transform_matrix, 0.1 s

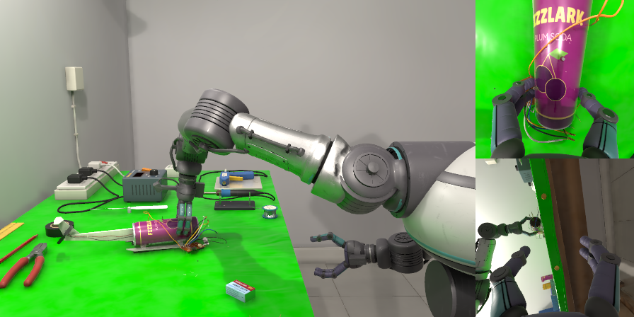R 245 203 -9, 30 94 -17, -10 -14 -98, 58, tips 0 -35 96, 8 34 97, -8 34 97. L 289 490 41, -5 17 -99, 97 26 0, 48, tips 0 32 96, 8 -27 97, -8 -27 97. Camera -590 366 370, 98 0 -20, 0 -100 -1
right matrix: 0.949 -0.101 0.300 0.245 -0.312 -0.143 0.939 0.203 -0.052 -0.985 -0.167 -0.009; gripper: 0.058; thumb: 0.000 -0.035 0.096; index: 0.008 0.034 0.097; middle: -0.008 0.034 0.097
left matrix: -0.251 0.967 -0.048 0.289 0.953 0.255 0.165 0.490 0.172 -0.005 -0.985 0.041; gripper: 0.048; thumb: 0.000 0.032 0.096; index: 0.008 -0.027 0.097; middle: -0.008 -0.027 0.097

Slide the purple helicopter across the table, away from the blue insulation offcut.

right matrix: 0.948 -0.101 0.300 0.245 -0.313 -0.143 0.939 0.203 -0.052 -0.985 -0.167 -0.009; index: 0.008 0.035 0.097
left matrix: -0.275 0.960 -0.053 0.295 0.946 0.280 0.164 0.492 0.172 -0.005 -0.985 0.040; gripper: 0.033; thumb: 0.000 0.026 0.096; index: 0.008 -0.023 0.097; middle: -0.008 -0.022 0.097
